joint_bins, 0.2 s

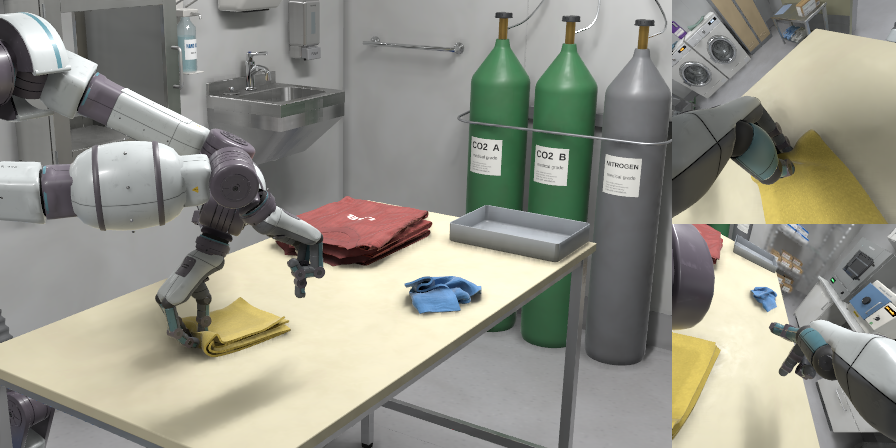R joints 100 14 -78 63 84 -56 -18, 883 122 155, 0 0 -100, 47 89 0, 0, tips 81 107 104, 24 73 157, 8 54 93. L joints 80 36 -67 94 84 -76 -52, 669 75 27, 3 18 -98, 19 96 18, 9, tips 20 -33 154, 30 -61 154, 6 -63 154. Torso joints 472. Base. Camera 1885 -1125 764, -56 77 -29, 81 59 0

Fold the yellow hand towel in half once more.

128 128 128 128 128 128 128 0 129 128 129 128 128 128 128 128 128 129 129 129 129 129 127 128 0 128 128 128 128 128 128 128 128 128 128 128 128 128
